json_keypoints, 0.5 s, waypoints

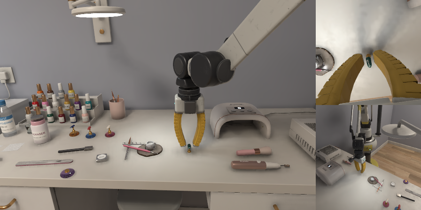R 633 -125 27, 0 0 -100, -70 -72 1, 22. Camera 210 339 379, 74 -59 -32, -64 -77 -5
{"arm": {"points": [633.6, -124.3, 146.8, 648.0, -109.6, 26.7, 618.4, -140.0, 26.9]}}

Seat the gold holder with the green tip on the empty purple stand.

{"arm": {"points": [633.9, -124.1, 121.9, 648.1, -109.7, 1.8, 619.0, -139.6, 2.0]}}
